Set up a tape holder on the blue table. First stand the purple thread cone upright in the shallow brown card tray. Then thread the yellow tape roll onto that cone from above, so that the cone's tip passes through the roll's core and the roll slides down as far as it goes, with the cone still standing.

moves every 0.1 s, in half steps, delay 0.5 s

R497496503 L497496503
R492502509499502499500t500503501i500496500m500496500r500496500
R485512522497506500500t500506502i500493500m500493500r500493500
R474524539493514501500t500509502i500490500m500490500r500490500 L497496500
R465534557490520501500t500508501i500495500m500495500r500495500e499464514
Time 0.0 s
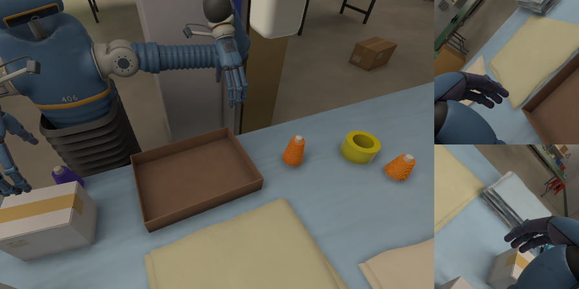C547 R393598324500600500534500406116t515473639i523611642m506611642r489611637e266570318 L502607403500600500466500594116t515527639i523389642m506389642r489389637e517630518

R459542568487526501500i500496500m500495500r500496500e499418535
R457542572487530501500t500507502i500496500m500498500e505386554
R458542570486532502500t500499500i500498500m500498500r500498500e520380562
R459544566486532502500t500498500e537388566
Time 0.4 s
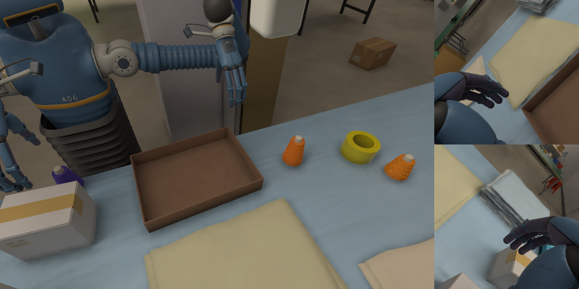C547 R392600327500600499531499405112t515478640i523605642m506605642r489606637e266570318 L502607403499600500466499594116t515527639i523389642m506389642r489389637e517631518

R461542561486532502500t500497499e551394570
R462542560486532502500e563398578
R464542559486532502500e576402585
R462544560486534502500e586416582
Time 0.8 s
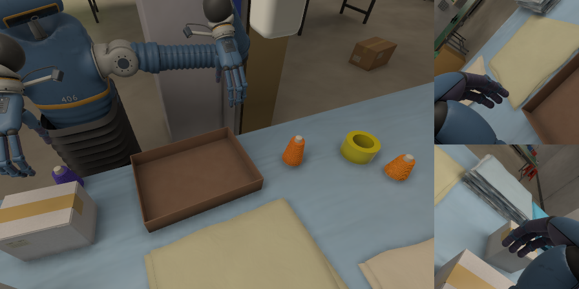C547 R384609341498599489512489401097t515487642i523598642m506600642r490600637e265554325 L502607403500600500466499594116t515527639i523389642m506389642r489389637e517630518

R461546561486534502500e594446561 L497494503
R461552561486532502500e600476537
R461558561487530501500e603496526
R461562559489528502500e605506522
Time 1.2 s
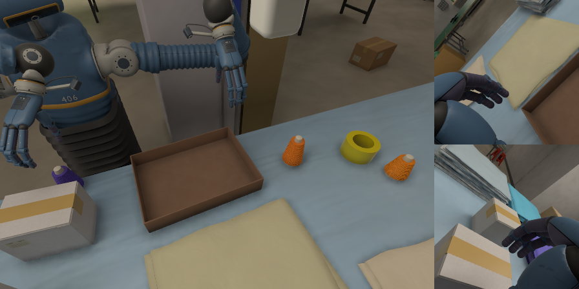C547 R376620353493598479488478403100t515484641i523599642m506599642r490600637e273531340 L502607403500600501466499594116t515527639i523389642m506389642r489389637e518630518

R464562550491522502500e595514514
R471556536496514501500e579520505
R479544521499508501500e555522496
R487532509e539520492
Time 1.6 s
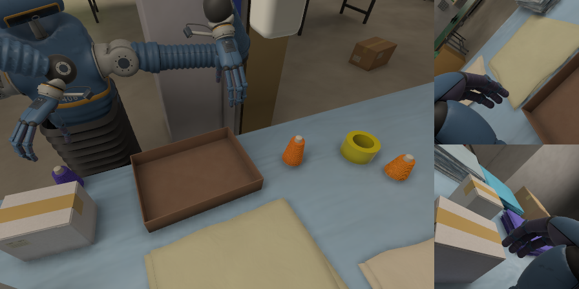C547 R367630365487595471466468412100t515484641i523599642m506599642r490600637e291518354 L502607403500600500466499594116t515527639i523389642m506389642r489389637e518630518

R491520502
R496506501
hold
hold
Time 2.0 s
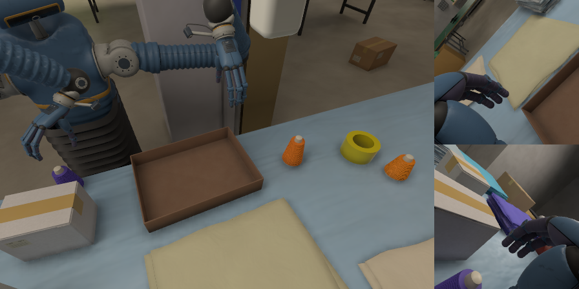C547 R361643374482593467454462420100t515484641i523599642m506599642r490600637e309520357 L502607403500600500466499594116t515527639i523389642m506389642r489389637e518630518

hold
hold
hold
R496494501
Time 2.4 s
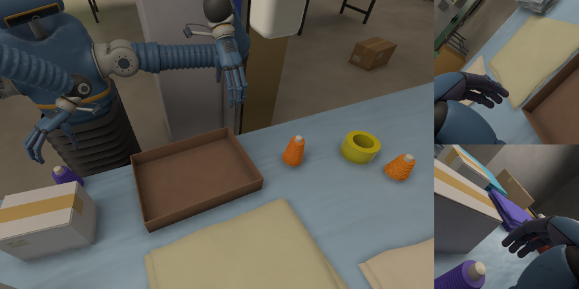C547 R359647375481593467454462420100t515484641i523599642m506599642r490600637e314522356 L502607403500600500466499594116t515527639i523389642m506389642r489389637e518630518

hold
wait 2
R498510494t500502500i500498500m500498500r500498500
R498524486t500504501m500499500r500497500
R497544479t500511502i500494500m500497500r500498500
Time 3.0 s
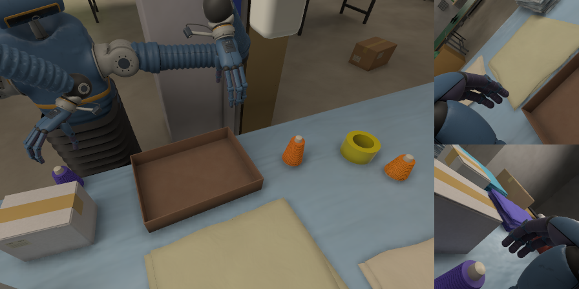C547 R359647375481593468454462420100t515484641i523599642m506599642r490600637e313522356 L502607403500600500466499594116t515527639i523389642m506389642r489389637e518630518

R496558474t500502500i500499500m500499500
R496562477t500506501i500496500m500497500
R495558483t500495499i500502500m500499500e535556464
R496546490500498497500m500501500e525556465
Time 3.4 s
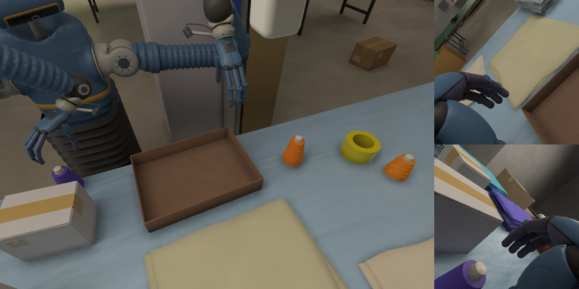C547 R359649374481593468454462420098t515485641i523597642m506598642r490599637e314522356 L502607403500600500466499594116t515527639i523389642m506389642r489389637e518630518

R496536496m500501500e517556461
R496526498499500499500e517546471
R497520500
R499510501
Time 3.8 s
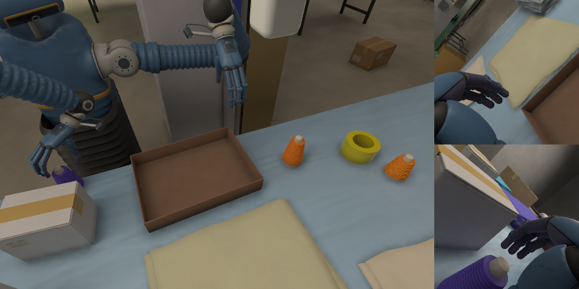C547 R359661369481593468454462420088t515492643i523593642m506596642r490597637e319530350 L502607403500600500466499594116t515527639i523389642m506389642r489389637e518630518

hold
hold
hold
Rt500501501i500497500m500497500r500496500
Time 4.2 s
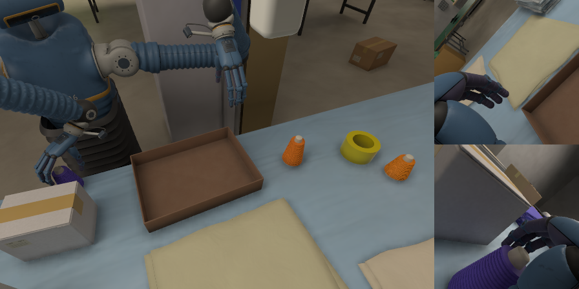C547 R359669368482593468454463420095t515487642i523596642m506596642r490597637e322541343 L502607403500600500466499594116t515527639i523389642m506389642r489389637e518630518

R499500501t500503502i500493500m500493500r500493500
Rt500509500i500490500m500490500r500490500
Rt500511500i500490500m500489500r500490500
Rt500509500i500490500m500490500r500490500
Ri500495500m500501500r500495500
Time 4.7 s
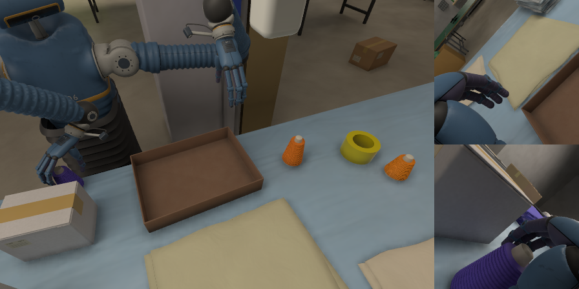C547 R359670368482593467454463420095t515487642i523596642m506596642r490597637e323542342 L502607403500600500466499594116t515527639i523389642m506389642r489389637e518630518

Ri500502500r500495500 Li500493498m500493500r499493499
Rt500505499i500503500r500496500 Li501487496m499489498r498489497
Rt500505500 Li501487495m499489498r498489497
Rt500503500 Li501489495m500492499r499492498
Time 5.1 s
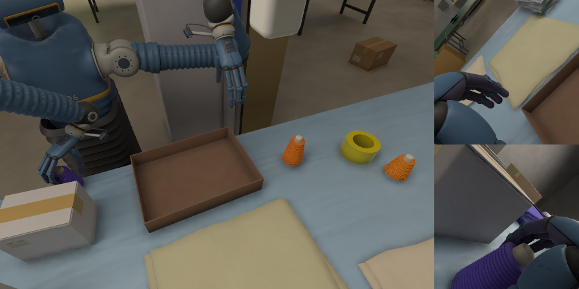C547 R359670368482593467454463420074t515496643i523584642m506586642r490585637e324543342 L502607403500600500466499594116t515527639i523389642m506389642r489389637e518630518

Rt500504501i500496500m500498500r500502500 Lm500495500r500495499
Rt500513503i499491499m500495499 Lm500496500r500496499
Rt500522503i499486498m500492499r500501500 Lm500496500r500496499
Rt500521503r500498500 Lm500496500
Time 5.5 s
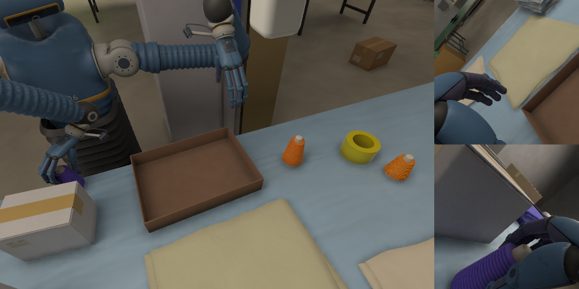C547 R359670368482593467454463420071t515500643i523584642m506588642r490579637e324543342 L502607403500600500466499594116t515527639i524379639m506380641r488380635e518630518

Rt501522502i499484498m500491499r500496499 Lm500496500
Lm500497500
Ri498484497
Rr500497500
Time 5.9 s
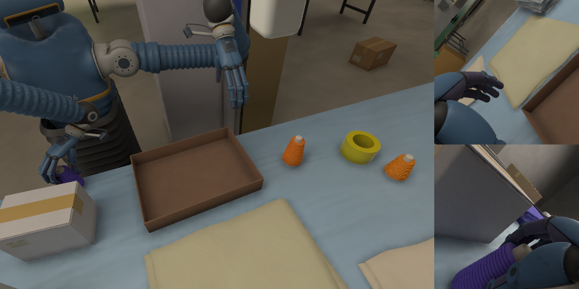C547 R359670368482593467454463420065t515504644i523582642m506586642r490580637e324543342 L502607403500600500466499594116t515527639i524371635m505373641r487372634e518630518

hold
hold
hold
L496494501
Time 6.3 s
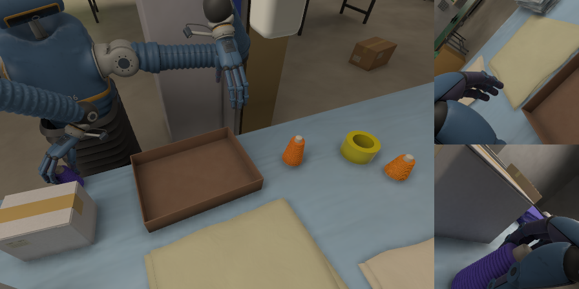C547 R359670368482593467454463420063t514505644i523581642m506585642r489579637e324543342 L502607403500600500466499594116t515527639i524371635m505368641r487370633e518630518

L494492502
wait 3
R499478501 L517504501500496500500
R501456501t503522502 L540512502500492500500
R513436502 L565520504500488500500
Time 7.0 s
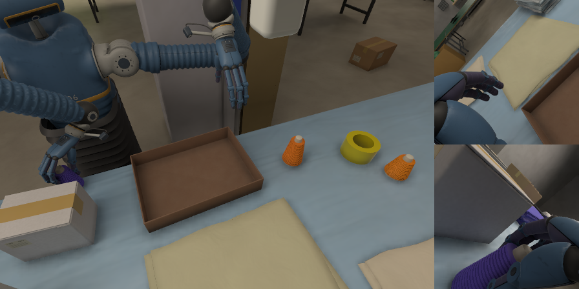C547 R359670368482593467454463420063t514505644i523581642m506585642r489579637e324543342 L502607403500600500466499594116t515527639i524371635m505367641r487370633e518629518

R528424505 L585524502500482500500
R545426506500492500500 L599528503500478500500
R562434507500484500500e502468530 L605528504500474497500
R577448509500476500500e519478531 L607530504500472497500
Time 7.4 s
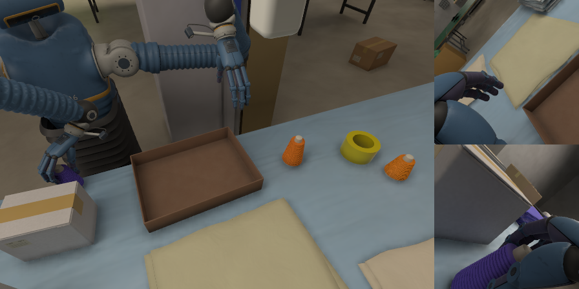C547 R359668368482593468454463420063t515505644i523581642m506584642r489579637e323542342 L504608403499600500464499593116t515527639i524371635m505367641r487370633e517630518

R590458511499470499500e528488526 L606530505500470497500
R593470511499464499500e532514503 L605530504500468497500
R591478510500462500500t500522502i499485498m500493499r500497500e531538481 L606528502500466497500
R589486510500462500500e529560461 L605528501500466497500
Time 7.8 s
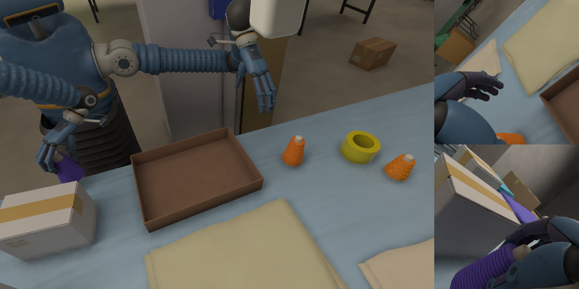C547 R367653368483593467457463418063t516505644i523581642m506584642r489578637e317533346 L523614404498600500451499587116t515527639i524371635m505367641r487370633e516638517

R586494509500462497500e528570456 L606530502500466497500
R583496509500462497500e527576455 L606528502500464497500
R580496509499462499500e524582452 L606526505499464496500
R577498509499462499500e522576459 L606526505499464496500
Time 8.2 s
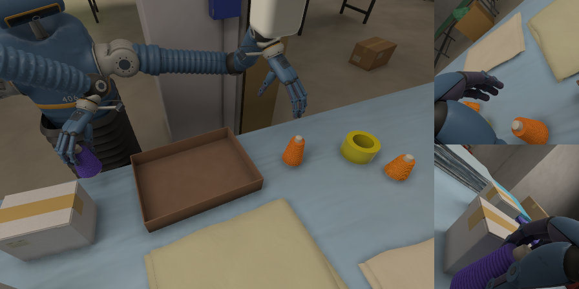C547 R387646370491593464477462410063t516505644i523581642m506584642r489578637e320531351 L547621404499600500433499574116t515527639i524371635m505367641r487370633e516642518

R579498508500462497500e519572464 L606528502499466499500
R579498508500462497500e519568470 L606528502499466499500
R577498509500462497500e519574470 L605530504500468497500
R577498509500462497500e517574471 L602530506500470497500e500342482
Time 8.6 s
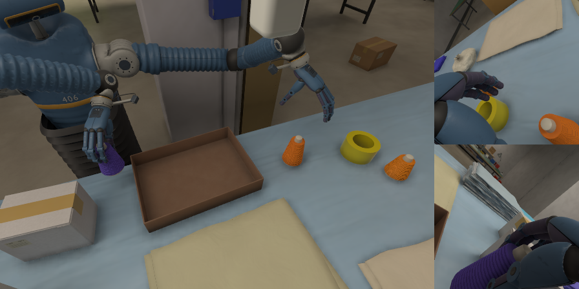C547 R407644371500593463502463407063t515505644i523581642m506584642r489578638e325543342 L570629404499600501416498555116t515527639i524371635m505367641r487370633e516637518

R576498507500464497500e518588468 L596526506499472496500e497338457
R576502507501466499500e520608466 L592530504497474497500e494354433
R575504506501466499500e523602474 L588528503497476497500e494376412
R578508506500468497500e524600482 L583532504500478497500e497408394
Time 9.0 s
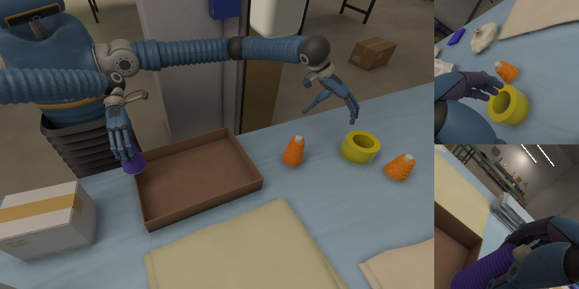C547 R425645373510593464527463411063t515505644i523581642m506584642r489578638e328558334 L593636404498600500405498532116t515527639i524371635m505367641r487370633e518622518

R582512508500468497500e529580493 L579532502500482497500e499436384
R584518511500468497500e532556503 L575536500497486497500e503470385
R583526509500470497500e536548508 L565538501497492497500e510512411
R577540509500476497500e537584505 L551540503
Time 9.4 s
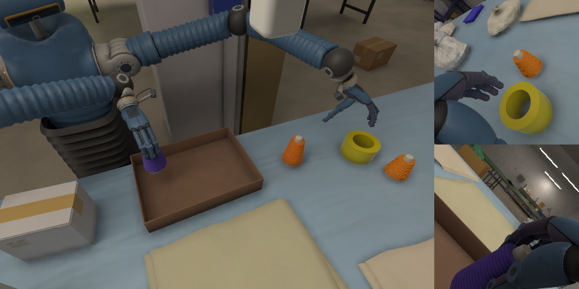C547 R442645374519593468549463421063t515505644i523581642m506584642r489578638e330575328 L614644405499600501401498513116t515527639i524371635m505367641r487370633e517589511

R560548508500484497500e539592508 L531534502
R541552507e533568511 L513522499
R518544505e524554509 L500510500
R505526503e517548507
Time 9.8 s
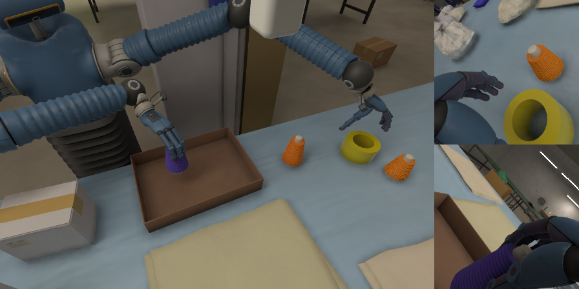C547 R460648376526593473566463434063t515505644i523581642m506584642r489578638e335589326 L631653405499600500400499501116t515527639i524371635m505367641r487370633e517575490

R499514501e512538505
hold
R499496501
hold
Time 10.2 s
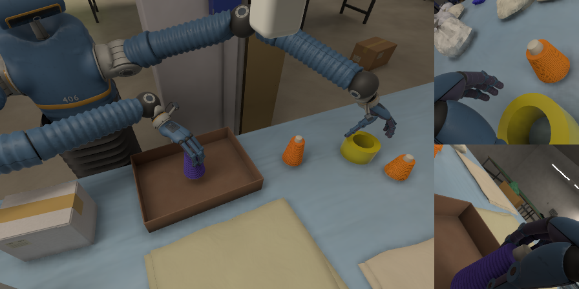C547 R473659377528593476571463441063t515505644i523581642m506584642r489578638e341604327 L638661405499600500400499500116t515527639i524371635m505367641r487370633e518580482

hold
hold
R496494501
hold
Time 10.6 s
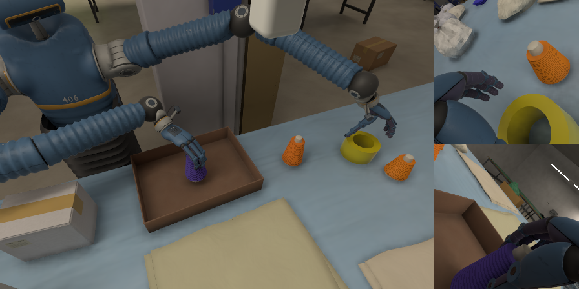C547 R473662377529593476571462441063t515505644i523581642m506584642r489578638e342610327 L638661405500600500400500500116t515527639i524371635m505367641r487370633e518580482

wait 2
R497506503 L493510504
R497518503 L491528505
R497522503t500521502r501497499e511534506 L491538505
R497518500e507546505 L493536504
R497514500e507548505 L494528502
R497510500e508544506 L494520502501498499500
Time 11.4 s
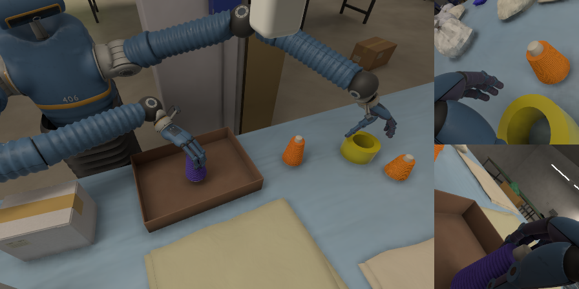C547 R473662377529593476571462441063t515505644i523581642m506584642r489578638e342610327 L638661405500600500400500500116t515527639i524371635m505367641r487370633e519580482

R497504503500500500500e507530505 L494510502
hold
R497498503
hold
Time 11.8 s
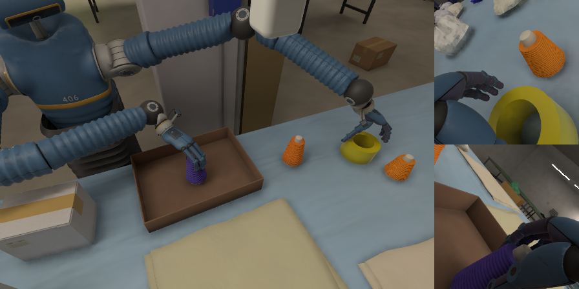C547 R473667377529593476571462441063t515504644i523581642m506584642r490578638e342615327 L637669405500600500400500500116t515527639i524371635m505367641r487370633e519582482

Lt501492503i499511505m500508502r501509503
Rt502521502 Li500513505m501514504r502513505
Lt501494502i500513505m501514504r502513504
Lt500498500i500511503m500511502r501510502
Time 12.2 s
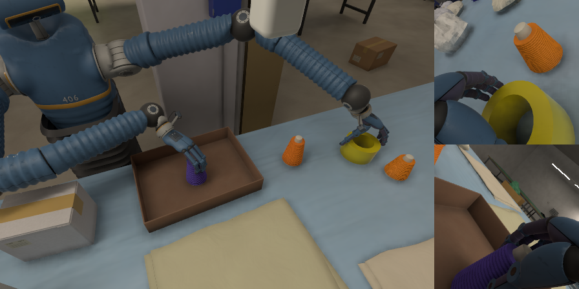C547 R473669377529593476571463440063t514504644i523581642m506584642r490578638e342621327 L637672405500600501400500499116t515527639i524371635m505367641r487370633e519583481

Li499509502m500507500r500507501
Lt500498500i499512503m500506500r500506500
Lt501494501i498513503m500507500r500505500
Lt501488501i498513502m500508500r500504499
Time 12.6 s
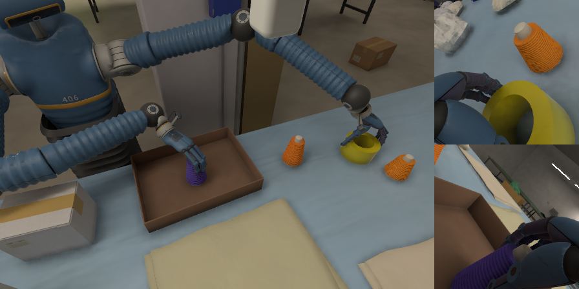C547 R473669377529593476571463440063t514504644i523581642m506584642r490578638e342621327 L637672405500600501400500499116t516521641i524382640m506378644r489381637e519583481

Lt502486502i499513502m500508500r500504499
Lt501486501m500509500
Lt501486500r500505500
hold
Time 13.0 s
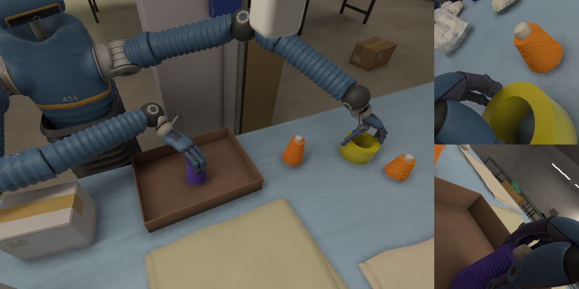C547 R473669377529593476571463440063t515504644i523581642m506584642r490578638e342621327 L637672405500600501400500500116t516521640i524390642m506387644r489391638e519583481

hold
Rt503520502 Lt498495502r501504500
L494492502t499493503r501505501
L494490502t499492502r501506501
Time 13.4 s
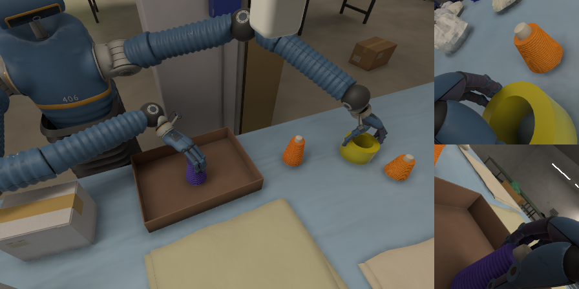C547 R473669377529593476571463440063t515504644i523581642m506584642r490578638e342621327 L637672405500600501400500500113t518517640i523390642m506388644r489394637e519583481

Lt499492503
L494492502t499489503
Lt500487503r501503500
hold
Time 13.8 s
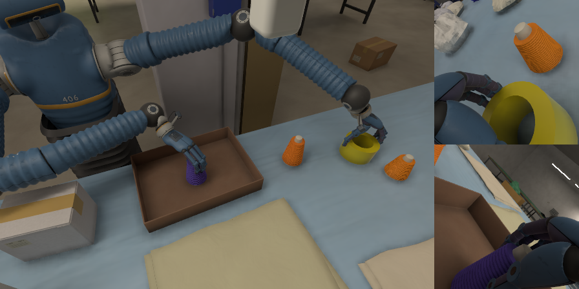C547 R473669377529593476571463440063t515504644i523581642m506584642r490578638e342621327 L637672405500600501400500499114t518520640i523391642m506390644r489396637e519583481

Rt501515502i498489498m500495499r500498500 L496490501
R497496500t500505501i499496500m500498500r500499500 L497474503
R497494500t500499500i500501500m500501500r500501500 L496454501
L490428501
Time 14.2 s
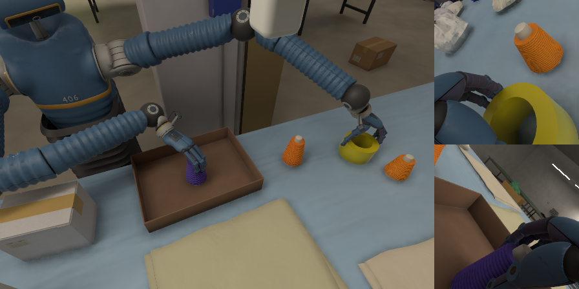C547 R473669377529593476571463441063t516504644i523581642m506584642r490578637e342621327 L637672405500600501400500500115t518521640i523392643m506391644r490397638e519583481

R499492501i500501500m500501500r500501500 L484406500
R499490501t500499500i500501500m500501500r500501500 L475396498500502500500
R497488500t500497500i500503500m500503500r500503500 L465398496
R497474500t500492498i500506500m500506500r500509500 L455408494500506500500
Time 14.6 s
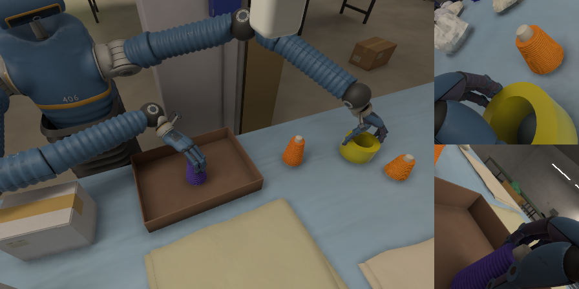C547 R473669377529593476571463441065t516503644i523582643m506585642r489578638e342621327 L637670405500600501400500499114t519519641i523391642m506389644r490396637e519582481

R499454501t500490498i500509500m500509500r500513500 L448416493500510500500e489470523
R497426503t499490501i500510500m500510500r500513500 L437428492500512500500e488472529
R493406501t500492501i500510500m500510500r500512500 L426434488500512500500e489480536
R483396496t500490499i500510500m500510500r500511500e494424500 L414446488501514501500e490490541
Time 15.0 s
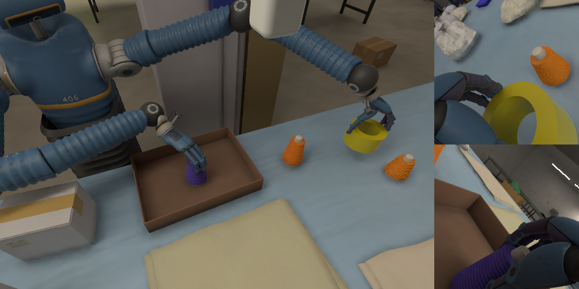C547 R473668377529593476571463440070t516501644i523584643m506587642r489580638e342620327 L633649405500600500400500500114t519519641i523391642m506389644r490396637e517574488

R471396494t500487496i500510499m500511499r500510500e482400497 L406456484500514503500e490492541
R448408490t500487496i500510500m500509500r500510500e462410491 L399470483499516501500e490498543
R427424484t500491497i500508500m500505500r500508500e443406487 L392478481500518500500e490500543
R409446476t500495498e426426480 L388488482501520501500e492504539
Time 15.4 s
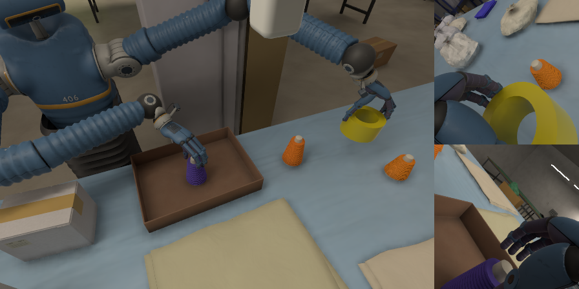C547 R473657377529593476571462440090t515491644i523595643m506597643r489595638e342615327 L623636403501600500400501507114t519519641i523391642m506389644r490396637e514569495

R397458474e415458474 L388490482500520503500e492504536
R391472474e411488469 L389494481500520503500e494506529
R391474474 L391496479499522501500e494504527
R391474474 L389494481500522500500
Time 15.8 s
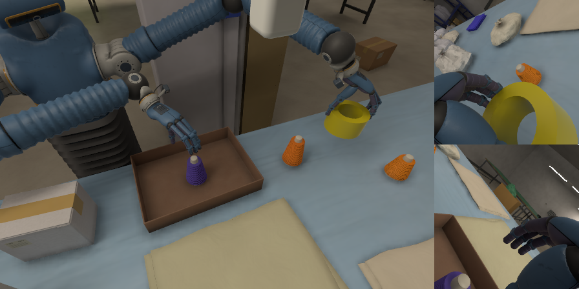C547 R465637375529593476571462441116t515476640i523608643m506610642r489609638e336596325 L603629399501600500402501518114t519519641i523391642m506389644r490396637e511565507

R390476475 L388494482500522500500
R390476475 L388494482500520503500
R390476475 L391496482500520503500e495500510
R391476474 L392494481500522503500e495496507
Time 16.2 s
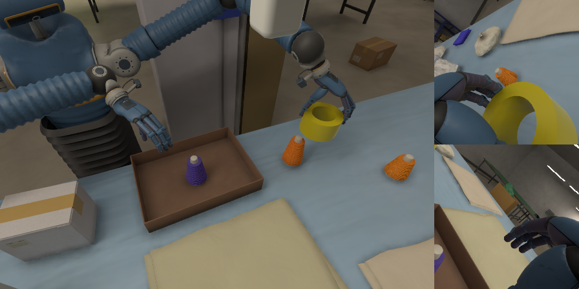C547 R443630369529592476571462441116t515473639i523611643m506611642r489612638e316585319 L580628395500600500405500532114t519519641i523391642m506389644r490396637e508565517

R397478474 L389494481500522500500e497498505
R411478478 L389492481500520500500e499498501
R426482483 L391494482499520501500e500498497
R447486488 L391494482500518503500
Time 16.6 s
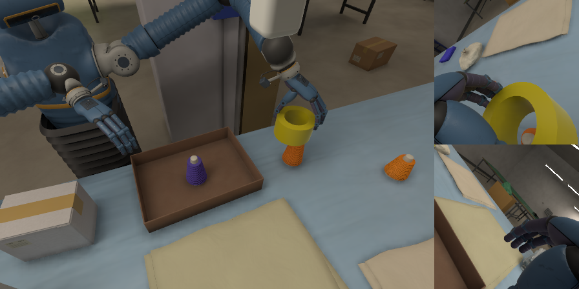C547 R420625364530592476571462441116t515473639i523611643m506611642r489612638e292583314 L556628391500600500412500547114t519519641i523391642m506389644r490396637e506564523

R465490494 L391494482500518503500
R482496497 L392498481500518500500
L392496481500516500500
L391496482499516501500e499480472
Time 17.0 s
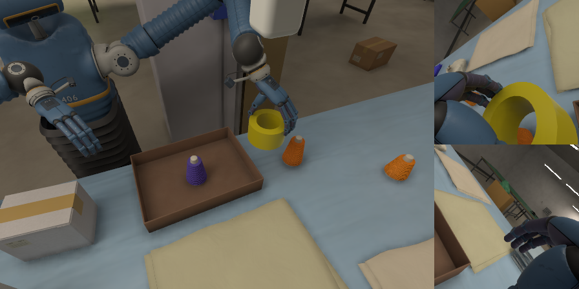C547 R400621359529592476571462441116t515473639i523611643m506611642r489612638e268583314 L533628387501600500420501560114t519519641i523391642m506389644r490396637e504561525

R496496501 L391498482499514501500
R496496501 L392500484499510501500
L396504482500506503500
L412510485
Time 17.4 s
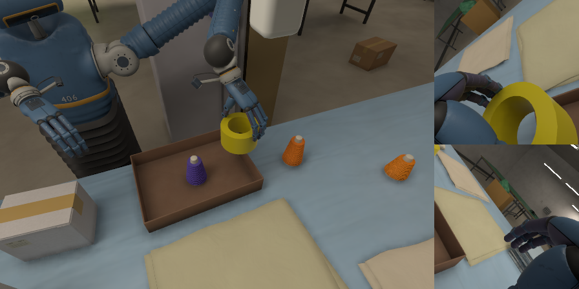C547 R394620357529593476571462441116t515473639i523611643m506611642r489612638e258583315 L510628383501600500429501570114t519519641i523391642m506389644r490396637e504560523

L431514489
L455514494
L473512497
L489506499
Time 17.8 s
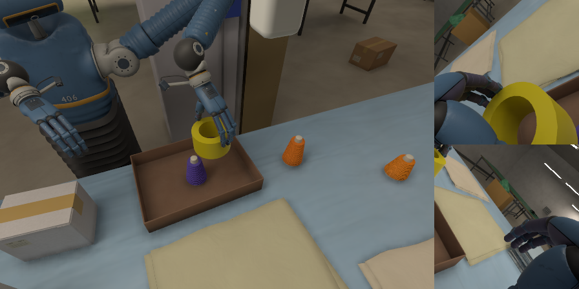C547 R393620357529593476571462440116t515473639i523611643m506611642r489612638e258583315 L487629379501600500435501576114t519519641i523391642m506389644r490396637e503554517

hold
hold
hold
hold
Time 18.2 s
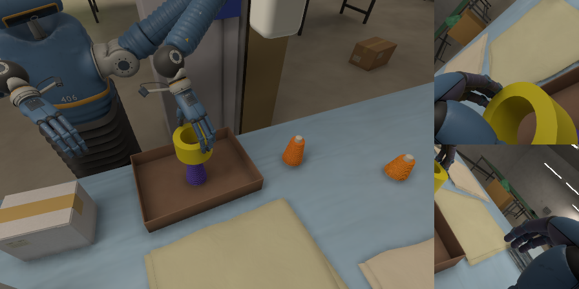C547 R394620357529593476571463440116t515473639i523611643m506611642r489612638e258583315 L475633377500600500436500576114t519519641i523391642m506389644r490396637e501547508

hold
L499498501
hold
L499496501
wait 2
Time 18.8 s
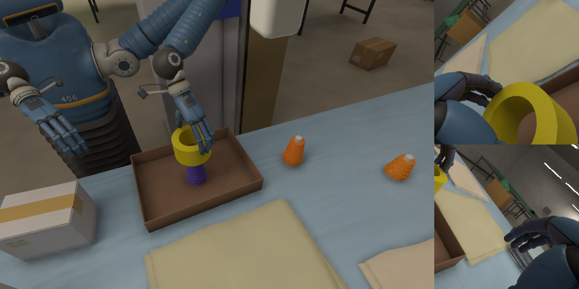C547 R394620357529593476571463440116t515473639i523611643m506611642r489612638e258583315 L474634377499600500436500576114t519519641i523391642m506389644r490396637e501547507

L496512501
L494534500
L496560498
L496574498
L497572500
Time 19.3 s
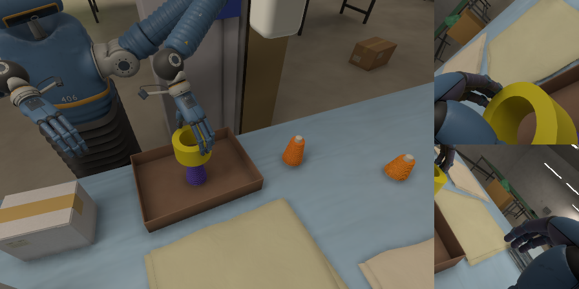C547 R394620357529593476571463440116t515473639i523611643m506611642r489612638e258583315 L474635377499600500436500576114t519519641i523391642m506389644r490396637e501547507

L496560501
L497544503
L497532503
L499524501
